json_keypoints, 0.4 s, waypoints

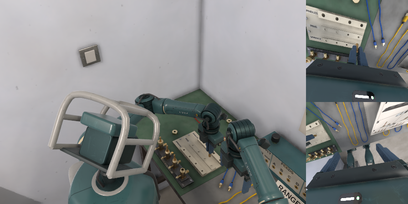R 413 -51 267, 0 0 -100, 0 -100 0, 110. L 473 184 123, 1 0 -100, 10 -99 1, 6. Base. Camera -5 -517 1096, 26 73 -64, 92 -39 -8
{"right": {"points": [413.4, -51.1, 387.2, 413.3, 14.0, 267.2, 413.3, -116.0, 267.1]}, "left": {"points": [471.5, 184.1, 242.9, 474.5, 170.5, 123.0, 471.9, 196.7, 122.9]}, "base": [0.0, 0.0, 0.000]}

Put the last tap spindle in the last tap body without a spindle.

{"right": {"points": [413.2, -51.1, 387.3, 413.3, 14.0, 267.3, 413.2, -116.0, 267.2]}, "left": {"points": [379.8, 182.0, 253.5, 380.9, 171.7, 133.5, 378.8, 192.7, 133.6]}, "base": [-0.2, 0.3, 0.000]}
